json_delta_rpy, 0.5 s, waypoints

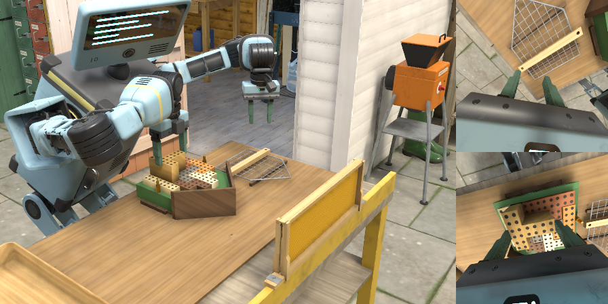R 359 -82 136, 0 0 -100, 20 98 0, 88. L 503 220 161, 0 0 -100, -85 -52 0, 46. Base. Camera 1091 -1177 754, -41 81 -42, 90 45 -1

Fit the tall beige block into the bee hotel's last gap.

{"right": {"position": {"x": 0.3, "y": 0.0, "z": -14.7}, "grip": 0.70}, "left": {"position": {"x": 0.0, "y": -0.6, "z": 0.0}, "rotation": {"roll": 0.3, "pitch": 0.1, "yaw": 0.3}}, "base": {"forward": 0.3, "left": 0.0, "turn_left": 0.0}}
